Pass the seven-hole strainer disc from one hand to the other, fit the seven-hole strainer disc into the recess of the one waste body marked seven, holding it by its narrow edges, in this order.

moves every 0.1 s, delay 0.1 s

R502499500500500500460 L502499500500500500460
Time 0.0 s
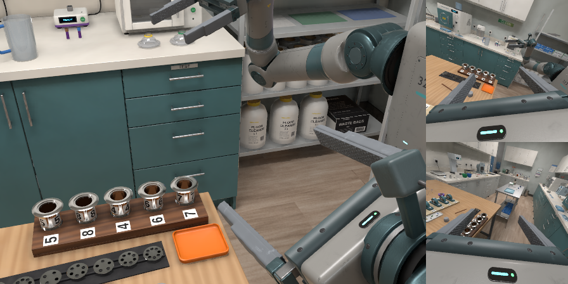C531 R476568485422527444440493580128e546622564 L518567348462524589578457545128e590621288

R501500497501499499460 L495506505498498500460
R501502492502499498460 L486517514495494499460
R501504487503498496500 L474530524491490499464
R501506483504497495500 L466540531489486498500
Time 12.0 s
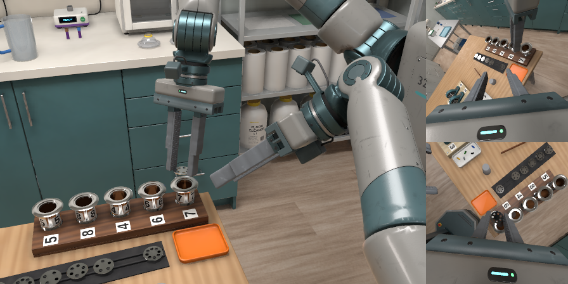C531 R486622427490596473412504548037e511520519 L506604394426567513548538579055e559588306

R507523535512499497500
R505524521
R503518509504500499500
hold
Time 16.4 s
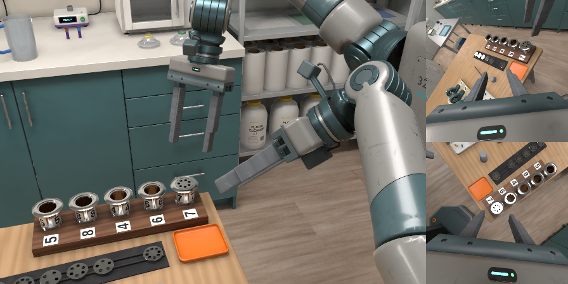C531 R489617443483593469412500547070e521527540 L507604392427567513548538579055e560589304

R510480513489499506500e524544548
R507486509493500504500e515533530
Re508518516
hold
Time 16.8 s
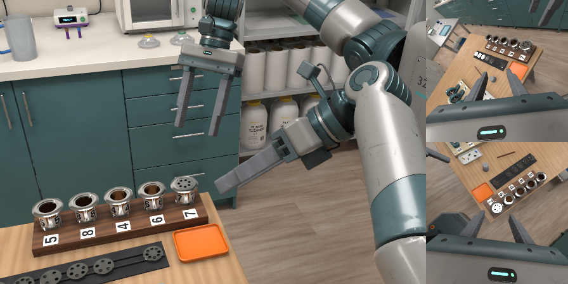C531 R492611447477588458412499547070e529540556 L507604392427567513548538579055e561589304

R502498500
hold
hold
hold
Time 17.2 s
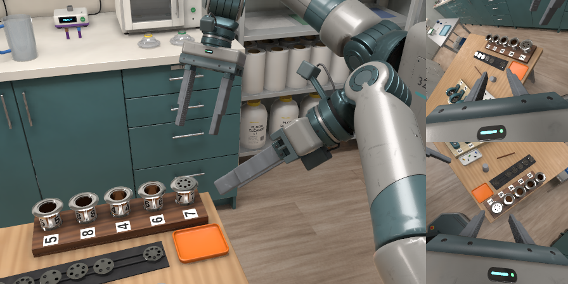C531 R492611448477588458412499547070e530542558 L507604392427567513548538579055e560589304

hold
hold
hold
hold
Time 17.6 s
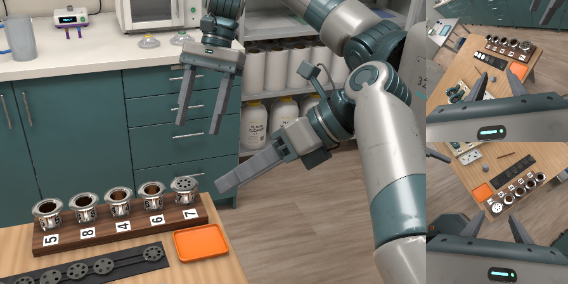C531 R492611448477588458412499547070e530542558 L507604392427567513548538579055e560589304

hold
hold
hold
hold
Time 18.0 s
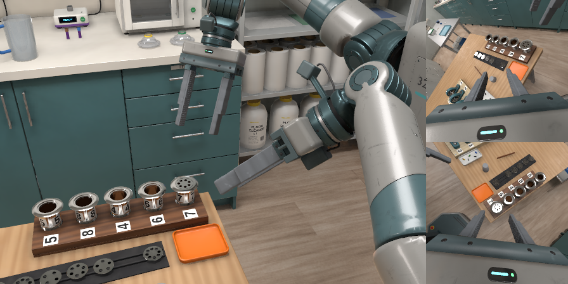C531 R492611448477588458412499547070e530542558 L507604392427567513548538579055e560589304

done
